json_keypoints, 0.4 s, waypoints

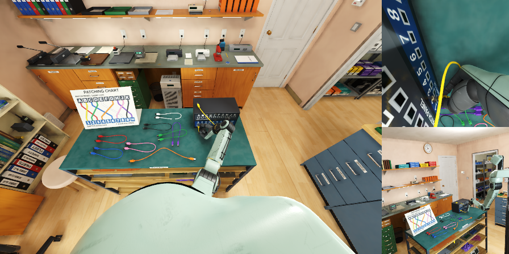R 576 -404 916, 95 27 -17, -21 13 -97, 0, tips 18 47 148, 21 71 150, 8 54 77, -13 51 68. Base. Head -31 52. Camera 92 -38 1677, 53 -32 -79, -51 -86 0
{"arm": {"points": [462.0, -436.3, 937.2, 577.7, -405.0, 925.9, 573.4, -402.5, 906.5], "thumb": [17.6, 47.3, 148.1], "index": [21.3, 71.2, 150.1], "middle": [8.4, 53.6, 76.6], "ring": [-13.4, 50.9, 68.1]}, "base": [0.0, 0.0, 0.000], "head": [-0.539, 0.907]}

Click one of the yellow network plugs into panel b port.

{"arm": {"points": [474.3, -441.2, 946.0, 589.1, -409.5, 927.8, 583.4, -406.4, 908.6], "thumb": [23.3, 79.2, 133.5], "index": [27.1, 38.2, 135.2], "middle": [8.3, 53.3, 76.6], "ring": [-13.4, 51.5, 66.9]}}
